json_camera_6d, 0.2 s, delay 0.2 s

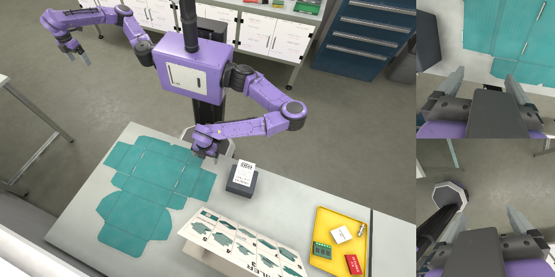R -670 -406 1092, 3 52 86, -92 -31 22, 94. L -12 89 976, 2 51 86, -94 -29 19, 94. Base. Camera 958, -2 -51 -86
{"right": {"position": [-0.670, -0.406, 1.092], "rotation": [-0.380, 0.797, -0.468, -0.924, -0.311, 0.222], "gripper": 0.094}, "left": {"position": [-0.012, 0.089, 0.976], "rotation": [-0.346, 0.812, -0.470, -0.938, -0.288, 0.194], "gripper": 0.094}, "base": [0.000, 0.000, 0.000]}

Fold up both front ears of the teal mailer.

{"right": {"position": [-0.652, -0.291, 1.090], "rotation": [-0.395, 0.794, -0.463, -0.912, -0.276, 0.304], "gripper": 0.094}, "left": {"position": [-0.012, 0.089, 0.976], "rotation": [-0.346, 0.812, -0.470, -0.938, -0.288, 0.194], "gripper": 0.094}, "base": [0.000, 0.000, 0.000]}
